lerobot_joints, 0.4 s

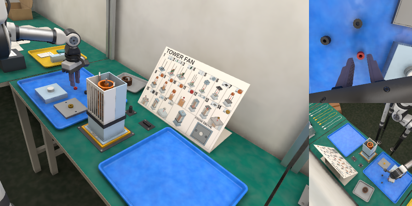R joints -80 78 103 103 105 80 53, 670 224 42, 1 1 -100, -98 -20 -1, 27. Torso joints 682. Base. Camera 36 -550 607, 74 38 -56, 52 -84 13
{"j1.pos": -80.2, "j2.pos": 78.4, "j3.pos": 102.5, "j4.pos": 102.6, "j5.pos": 104.7, "j6.pos": 80.5, "j7.pos": 53.4, "grip.pos": 25, "t1.pos": 682.2, "forward.pos": 0.0, "left.pos": 0.0, "turn_left.pos": 0.0}

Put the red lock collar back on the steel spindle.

{"j1.pos": -80.0, "j2.pos": 76.3, "j3.pos": 104.1, "j4.pos": 100.9, "j5.pos": 106.9, "j6.pos": 79.1, "j7.pos": 54.0, "grip.pos": 25, "t1.pos": 680.6, "forward.pos": -0.1, "left.pos": 0.1, "turn_left.pos": 0.0}
